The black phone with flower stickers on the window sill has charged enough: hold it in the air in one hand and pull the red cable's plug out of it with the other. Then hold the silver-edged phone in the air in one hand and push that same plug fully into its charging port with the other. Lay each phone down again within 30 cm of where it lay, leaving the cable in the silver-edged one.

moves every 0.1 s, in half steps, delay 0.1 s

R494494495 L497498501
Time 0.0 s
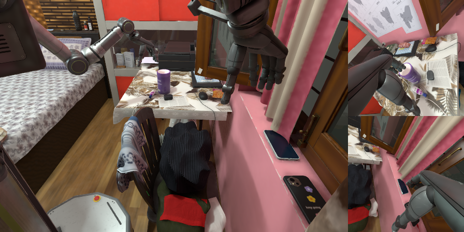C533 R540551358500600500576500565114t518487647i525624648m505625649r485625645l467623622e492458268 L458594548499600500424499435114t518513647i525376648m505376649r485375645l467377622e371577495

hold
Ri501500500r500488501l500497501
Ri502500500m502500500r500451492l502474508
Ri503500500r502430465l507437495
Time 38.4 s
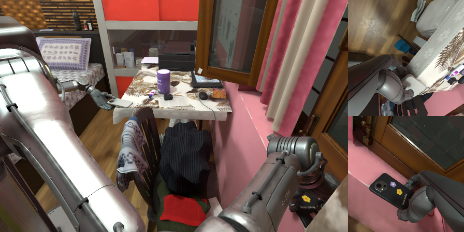C533 R587622325504600500600496501074t518519648i528610649m507611649r488548577l475547569e494568267 L396660541592496460492401492040t518472648i525411650m504417649r485416645l467414630e288621497

Rt503534492i499476500m500479498r500500497l501501497
Rt503534491r500500497 Li501502500
Rr500500497l500500497 Li501502500
Rt503535491r500501497l500500497 Li501503500
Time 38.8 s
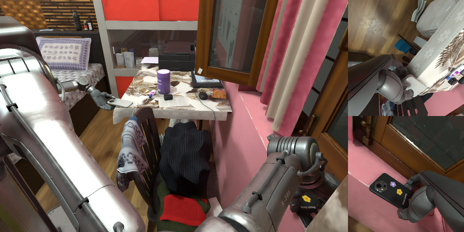C533 R588622325504600500600496501072t518520648i529610649m508610649r488548573l475548565e494568267 L396660541592496460492401492040t518472648i525412650m504417649r485416645l467414630e287621497

Li501504500
Rr500501497l500501497 Li501504499
Li501505499
R496502498t504535491r499501497 L506494501i501505499
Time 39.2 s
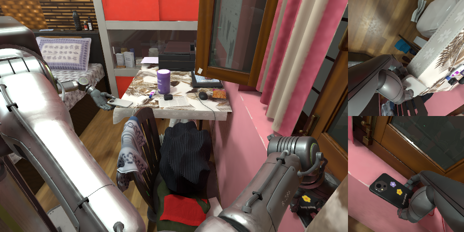C533 R588622325504600500600496501072t518520648i529610649m508610649r489549569l475548562e494568267 L396660541592496460492401492039t518472648i525414650m504417649r485416645l467414630e288621497

R494494499i498477499l500501499 L480494511
R490486502 L450492524
R482474507r500502499 L421490535i499501500
R473462512 L409480536i499499500
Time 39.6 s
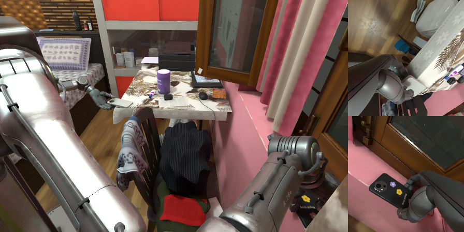C533 R587621325503600500600497500072t519519648i529609649m508609649r488550567l474550561e494567267 L393659543591495460491401492037t518472648i526418649m504417649r485416645l467414630e286619498

R466452518 L428450529
R463448523501500498500 L451422517
R470450533500500491500 L469414501501506498500i500499500
R479450541499498482500 L472420485501514498500
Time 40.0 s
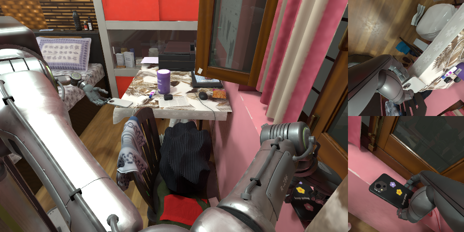C533 R582615328504600500600496500072t519519648i528609649m508609649r488551567l474550561e494561265 L382651548591495460491401492037t518472648i525417649m504417649r485416645l467414630e277610501

R486446555500498470500 L470422465502524496500
R488442562502496461500 L467416446500534496500
R488444562505496454500 L473416429499540493500
R490450557509496451500 L483420416496544489500
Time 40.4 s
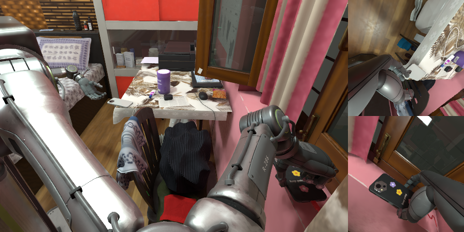C533 R581606337520598500598480502072t519519648i528609649m508608649r488551567l474550561e494560265 L377639542585494448489401493038t518472648i525416649m504417649r485416645l467414630e270600505

R491460549511496450500 L500434406496544485500
R494470539513496451500 L516450400493542482500
R495480531513496451500 L538470396493540477500
R497486523515496452500 L557486396493538477500
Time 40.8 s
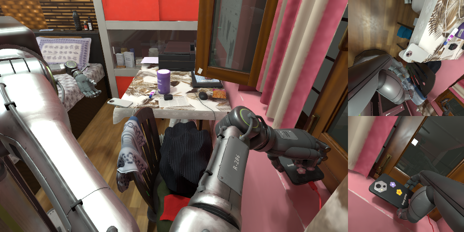C533 R582600344546589505589454502072t519519648i528608649m508608649r488551567l474550561e492567265 L377628527571487431481402499038t518472648i525416649m504417649r485416645l467414630e268595507

R495492515515496452500 L575500400495532478500
R495496511514496449500 L585506402496526480500
R490498507512496448500 L584510400498522484500
R489500506510496448500 L578508395499522487500
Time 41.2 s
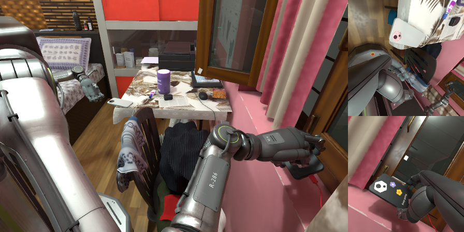C533 R582598348567573512573432500072t518519648i528608649m508608649r488551567l474550561e486580265 L387628510556476420470405507038t518472648i525416649m504417649r485416645l467414630e278610502

R484498506509496449500 L572506392501522487500
R482496507508498449500 L568504392499524487500
R477492512505498450500 L561502407499522487500
R475490517503498449500t504538490i498480499m499482498 L551502424499518488500
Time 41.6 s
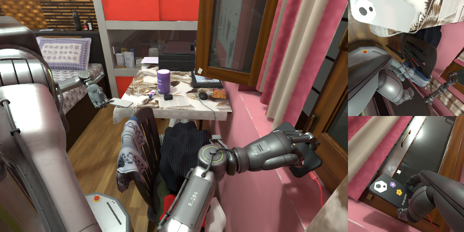C533 R581597349585551516552415497072t518518648i528608649m508608649r488551567l474550561e476596268 L398629492544472414464408511038t518472648i525416649m504417649r485416645l467414630e292625494

R472486523501500448500 L535500452501512492500
R470482528501500448500
R469478534501502448500 L504498491501502498500
R468476538501502448500
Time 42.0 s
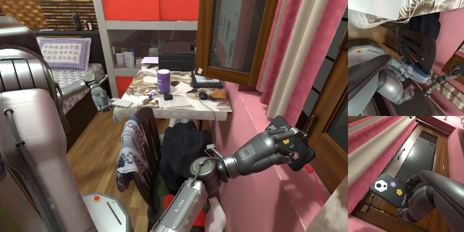C533 R578594352595526516527404497072t519519648i528608649m507608649r488551567l474550561e468611275 L404629484537470412461409514038t518472648i525416649m504417649r485416645l467414630e302633487

R470474542499504447500
R473474541499506449500
R475478537499508449500
R478480534498510451500
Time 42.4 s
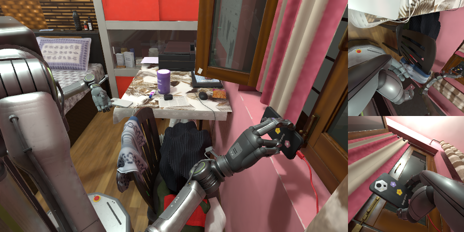C533 R574590358599498513499400497072t519519648i528608649m507608649r488551567l474550561e464623287 L404629484537470412461409514038t518472648i525416649m504417649r485416645l467414630e302633487

R481488527497510457500
R485492519496510465500t502537490i499479500m500483498
R488496512
R493496506499504488500
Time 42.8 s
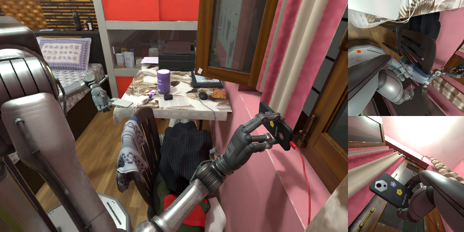C533 R572587362597476508476403500072t519519648i528608649m507608649r488551567l474550561e465629298 L404629484537470412461409514038t518472648i525416649m504417649r485416645l467414630e302633487

hold
hold
hold
hold
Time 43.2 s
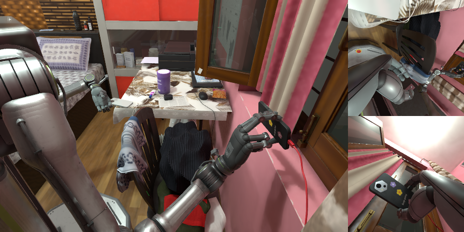C533 R571587363596473507473404501072t518518648i528608649m507608649r488551567l474550561e465630300 L404629484537470412461409514038t518472648i525416649m504417649r485416645l467414630e302633487

hold
hold
hold
hold
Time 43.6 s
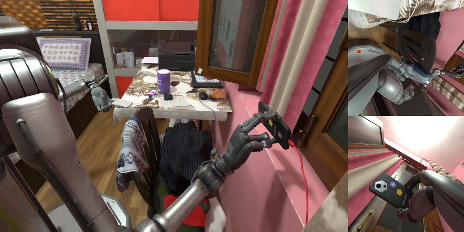C533 R571587363596473507473404500072t518518648i528608649m507608649r488551567l474550561e465630300 L404629484537470412461409514038t518472648i525416649m504417649r485416645l467414630e302633487

hold
hold
hold
Re503504497 Le502506505
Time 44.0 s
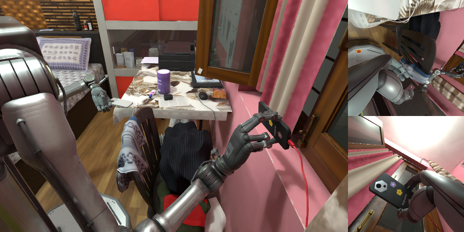C533 R571587363596473507473404500072t518518648i528608649m507608649r488551567l474550561e465630300 L404629484537470412461409514038t518472648i525416649m504417649r485416645l467414630e302633487

hold
Re507510494 Le500512509
Re509512495 Le500512511
Re510514493 Le499516513
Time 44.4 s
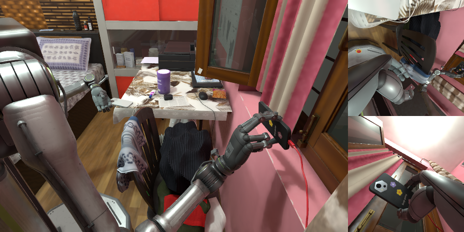C533 R571587363596473507473404501072t518518648i528608649m507608649r488551567l474550561e465630299 L404629484537470412461409514038t518472648i525416649m504417649r485416645l467414630e302634488

Re512516492 Le498516514
Re512518492 L498496499e497518516
Re513520490 Le498522519
Re516522489 Le497524521
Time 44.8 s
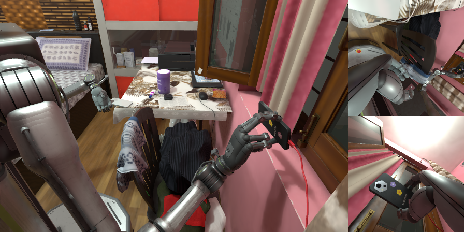C533 R571587363596473507473404501072t518518648i528608649m507608649r488551567l474550561e467633298 L404629484537470412461409514038t518472648i525416649m504417649r485416645l467414630e301636490

Re517524490 Le497524523
R496494498e518524488 Le496526524
Re521526487 Le495526526
Re522526486 Le496528529
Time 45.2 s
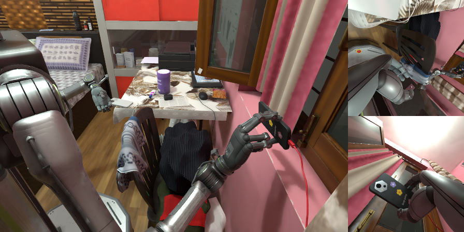C533 R571587363596473507473404501072t518518648i528608649m507608649r488551567l474550561e469637296 L404628484537471412461409514038t518472648i525416649m504417649r485416645l467414630e300640493

Re524528486 Le495528531
Re525528487 Le496530533
Re527528488 Le495530535
Re530528487 Le497528536
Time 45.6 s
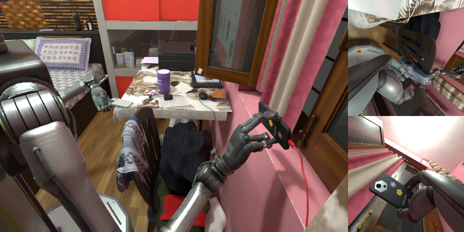C533 R571587363596473507473404501072t518518648i528608649m507608649r488551567l474550561e472641294 L404628484537471412461409514038t518472648i525416649m504417649r485416645l467414630e299644498

Re530528487 Le497528536
Re530526487 Le496526538
R497496501e532526488 Le496526538
Re533526491 Le498524539
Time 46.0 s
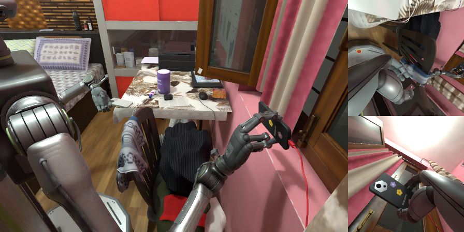C533 R571587363596473507473404501072t518518648i528608649m507608649r488551567l474550561e477645291 L404628484537471412461409514038t518472648i525416649m504417649r485416645l467414630e298649503

R497496501501500498500e532524488 Le498524539
Re532522488 Le499522537
Re531522490 Le499520537
Re531520490 Le499520537
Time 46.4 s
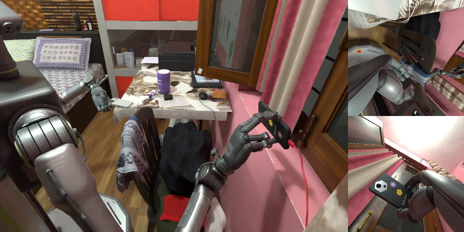C533 R571587363596473507473404500072t518518648i528608649m507608649r488551567l474550561e481649289 L404628484537471412461409514038t518472648i525416649m504417649r485416645l467414630e297652510

Rt504538490e531520490 Le499518537
Re531518490 Le501518538
Re537518486 Le499518546
Re522512495 Le502512525
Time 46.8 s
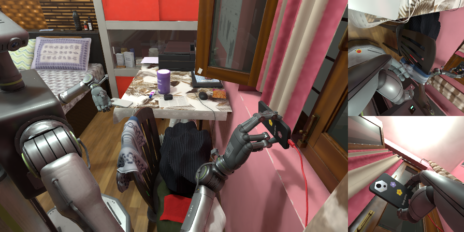C533 R571587363596473507473404500072t518518648i528608649m507608649r488551567l474550561e486652287 L404628484537471412461409514038t518472648i525416649m504417649r485416645l467414630e297655516

Re524512495 Le501512527
Re534516489 Le502518540
R498498499e520510494 Le503510523
Re522508495 Le502510525
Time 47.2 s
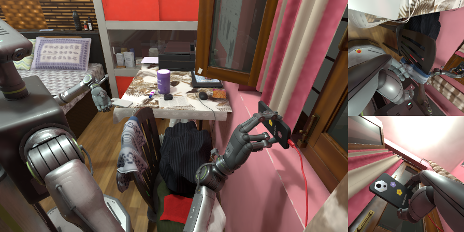C533 R571587363596473507473404500072t518518648i528608649m507608649r488551567l474550561e490653285 L404628484537471412461409514038t518472648i525416649m504417649r485416645l467414630e296656520

Re527512494 Le502514529
Re527512493 Le502512534
Re535512491 Le502512540
Re529510493 Le503510532
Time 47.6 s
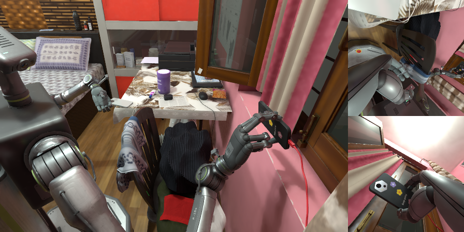C533 R571587363596473507473404500072t518518648i528608649m507608649r488551567l474550561e493655284 L404628484537471412461409514038t518472648i525416649m504417649r485416645l467414630e296657525

Re527510494 Le504510530
Re526508496 Le503510528
R497498501e524508495 L498500499e504510526
R498498499500500500500e523508497 Le504512526
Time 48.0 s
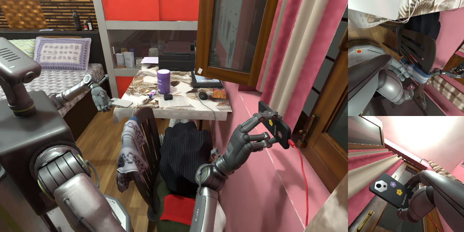C533 R571587363596473507473404500072t518518648i528608649m507608649r488551567l474550561e498655282 L404628484537471412461409514038t518472648i525416649m504417649r485416645l467414630e296658530

R498498499e521508496 Le505510524
Re519506497 Le504510520
Re515508500 Le505508518
Re513508499 L496500500e505510513
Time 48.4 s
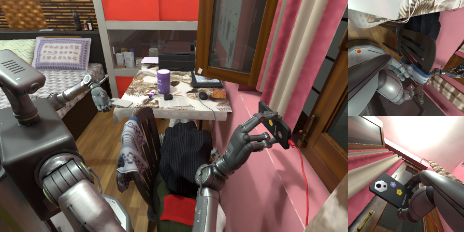C533 R571587363596473507473404500072t518518648i528608649m507608649r488551567l474550561e501656281 L404628484537471412461409514038t518472648i525416649m504417649r485416645l467414630e296659534

Re513508501 Le504510511
R496498498e510508502 Le504508511
Re508508501 L498500499
hold
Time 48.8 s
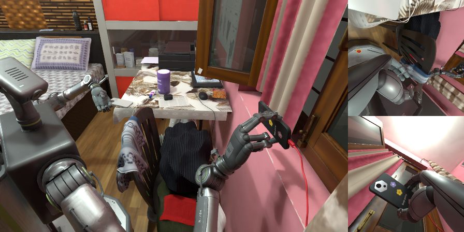C533 R571587363596473507473404500072t518518648i528608649m507608649r488551567l474550561e503656281 L404628484537471412461409514038t518472648i525416649m504417649r485416645l467414630e296659536

Re505506502 Le506510505
hold
Re505508504 Le505508504
hold
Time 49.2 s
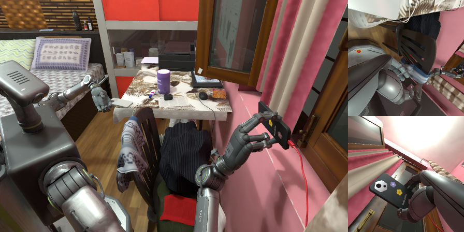C533 R571587363596473507473404500072t518518648i528608649m507608649r488551567l474550561e504657280 L404629484537470412460409514038t518472648i525416649m504417649r485416645l467414630e297660537

hold
hold
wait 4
Re503504503 Le505506502
Re505504502 Le505506504
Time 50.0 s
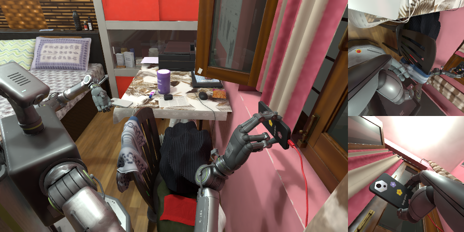C533 R571587363596473507473404500072t518518648i528608649m507608649r488551567l474550561e504657280 L404629484537470412460409514038t518472648i525416649m504417649r485416645l467414630e297660537

hold
Re507506503 Le506506507
Re507506503 Le508506508
R498496499e509508504 Le507508510
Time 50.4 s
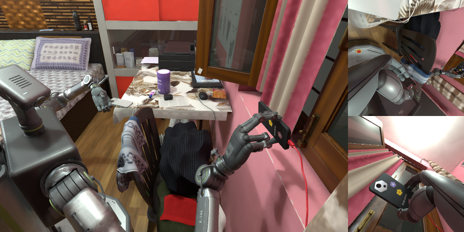C533 R571587363596473507473404500072t518518648i528608649m507608649r488551567l474550561e505657280 L404629484537471412460409514038t518472648i525416649m504417649r485416645l467414630e297660538

Re509506504 Le507508510
Re509508504 Le509510510
Re509508504 Le509510510
Re511510505 Le510512511
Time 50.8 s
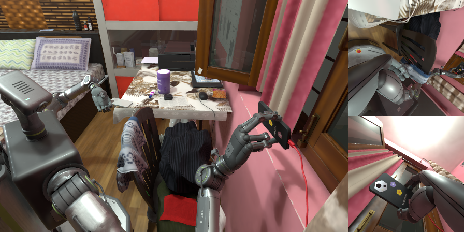C533 R571587363596473507473404500072t518518648i528608649m507608649r488551567l474550561e506657280 L404629484537471412461409514038t518472648i525416649m504417649r485416645l467414630e297660539

Re511510505 Le510514511
Re511512505 L497498501e512514512
Re511514505 Le512516512
Re512516508 Le514518513
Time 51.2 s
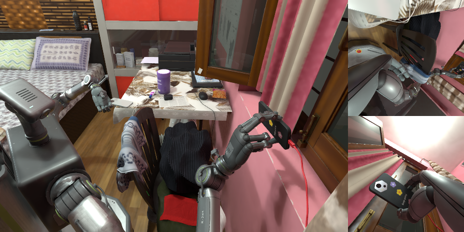C533 R571587363596473507473404500072t518518648i528608649m507608649r488551567l474550561e507658280 L404629484537471412461409514038t518472648i525416649m504417649r485416645l467414630e298662541

Re512518508 Le515520511
Re511520509 Le517522512
Re511522509 Le518524513
Re512526512 Le521526512
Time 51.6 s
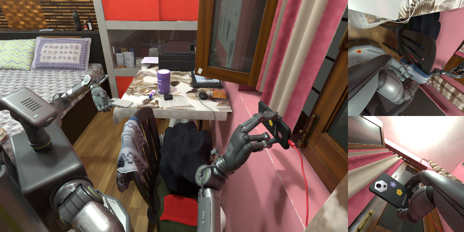C533 R571587363596473507473404500072t518518648i528608649m507608649r488551567l474550561e509660281 L404629484537471412461409514038t518472648i525416649m504417649r485416645l467414630e300664543

Re511528514 Le523528512
Re513530515 Le523530512
Re512532516 Le526532511
R496496500e513534519 Le527534512
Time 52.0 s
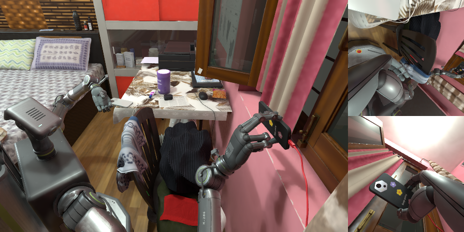C533 R571587363596473507473404500072t518518648i528608649m507608649r488551567l474550561e510663282 L404629484537471412461409514038t518472648i525416649m504417649r485416645l467414630e303667545

Re513538519 Le530534511
Re514538522 Le530536511
Re514540522 Le532534512
Re515540524 Le533536510
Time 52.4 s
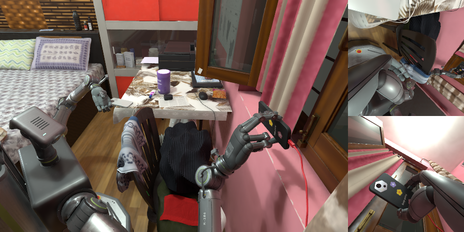C533 R571587363596473507473404500072t518518648i528608649m507608649r488551567l474550561e512668284 L404628484537471412461409514038t518472648i525416649m504417649r485416645l467414630e306672546

Re516542527 Le535536511
Re516544527 Le536534512
Re517544530 Le537536510
Re518544532 Le539536511
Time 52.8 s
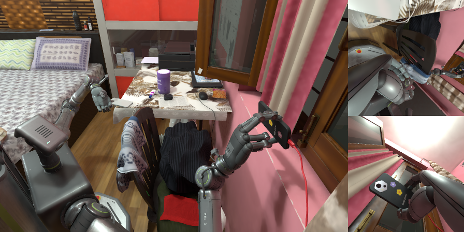C533 R571587363596473507473404501072t518518648i528608649m507608649r488551567l474550561e514674287 L404629484537471412461409514038t518472648i525416649m504417649r485416645l467414630e311677548

Re518546534 Le540536509
Re519546537 Le542534510
Re519546537 Le542534508
Re520544539 Le544534509
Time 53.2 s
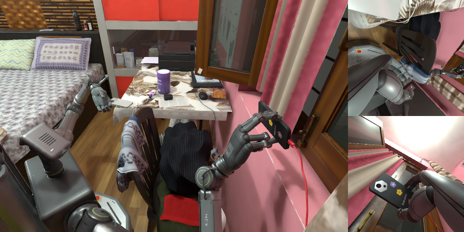C533 R571587363596473507473404500072t518518648i528608649m507608649r488551567l474550561e517681292 L404628484537471412461409514038t518472648i525416649m504417649r485416645l467414630e317681549

Re519544541 Le545532507
Re521544542 Le545532507
Re520542544 Le546532505
Re519542546 Le546530505
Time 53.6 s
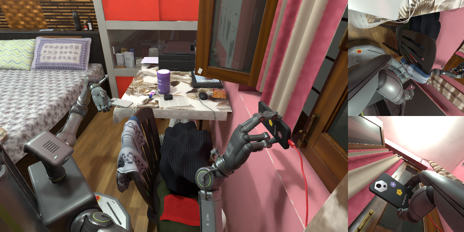C533 R571587363596473507473404501072t518518648i528608649m507608649r488551567l474550561e520687298 L404629484537471412461409514038t518472648i525416649m504417649r485416645l467414630e323686550

Re519540546 Le545530502
Re516536542 Le540526503
R496498498e513532539 Le537524501
Re511526534 Le532520501
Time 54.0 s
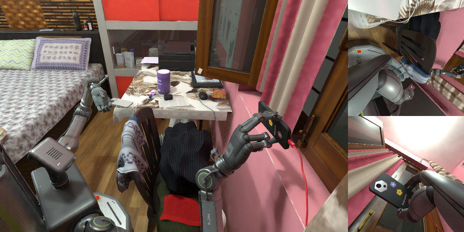C533 R571587363596473507473404501072t518518648i528608649m507608649r488551567l474550561e522693304 L404628484537471412461409514038t518472648i525416649m504417649r485416645l467414630e330690550

Re510524531 Le529518500
Re509520528 L498500499e526516501
Re508518526 Le522514499
Re507516523 Le520514500
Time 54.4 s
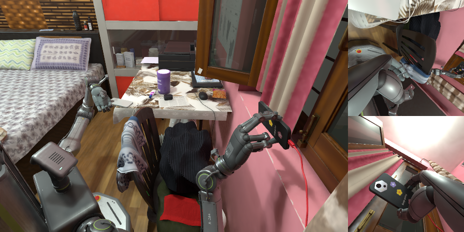C533 R571587363596473507473404500072t518518648i528608649m507608649r488551567l474550561e524697309 L404628484537471412461409514038t518472648i525416649m504417649r485416645l467414630e334692550

hold
Re505512518 Le513510499
hold
L498502499
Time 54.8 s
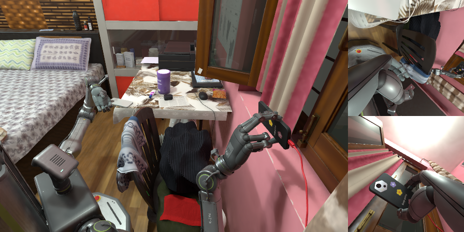C533 R571587363596473507473404500072t518518648i528608649m507608649r488551567l474550561e525698311 L404628484537470412460409514038t518472648i525416649m504417649r485416645l467414630e337694550

hold
hold
hold
R484480497494498493500 L489480484504502495500
R467458496488494488500 L481458470511504490500
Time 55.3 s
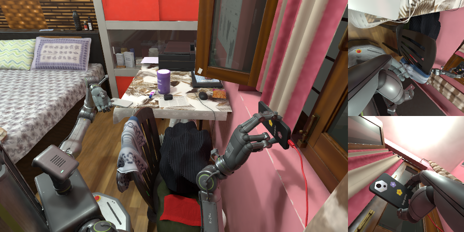C533 R571587363596473507473404500072t518518648i528608649m507608649r488551567l474550561e525699312 L404629484537470412460409514038t518472648i525416649m504417649r485416645l467414630e337694550

R449434492479490479500 L472428446519504482500
R435422493472486474500 L466408428526506476500
R435422493467486470500 L462396413529506474500
R437428494466486467500 L461390406529504474500
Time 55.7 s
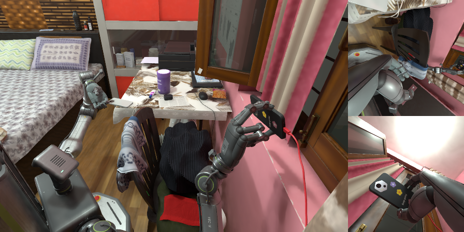C533 R564577363592465516463408510072t518518648i528608649m507608649r488551567l474550561e523694308 L400618476532477408452412506038t518472648i525416649m504417649r485416645l467414630e342685548

R443436490469486462500 L460390403528504477500
R447442485475488458500 L458392402525502478500
R451448478481488454500 L457396400522502481500
R453454473489490451500 L454400396521500483500
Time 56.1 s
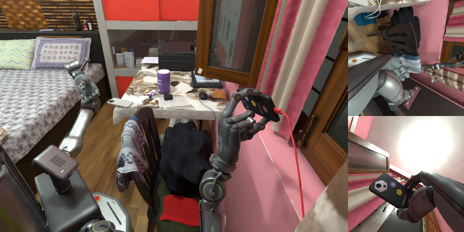C533 R555567362582451528445420522072t519518648i528608649m507608649r488551567l474550561e519688301 L393601461528487405441419494038t518472648i525416649m504417649r485416645l467414630e353666541

R456464476492490450500 L459406392517502486500
R457478483492490450500 L470412386515502487500
R454494495492490450500 L496424382509504489500
R450504500492488450500 L525438380507506490500
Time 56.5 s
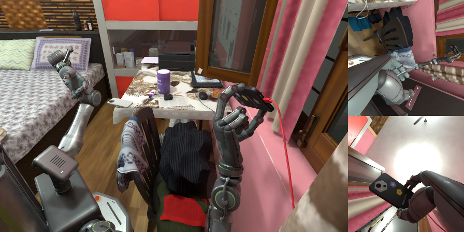C533 R547561359565433536424439523072t519518648i528608649m507608649r488551567l474550561e517687299 L387587443526495404435425486038t518472648i525416649m504417649r485416645l467414630e362646528

R439508499496488450500 L557458383503508493500
R431512498498488451500 L580476389502508495500
R421512495504488451500 L597492396500508496500
R413510490507486450500 L604502400500508496500
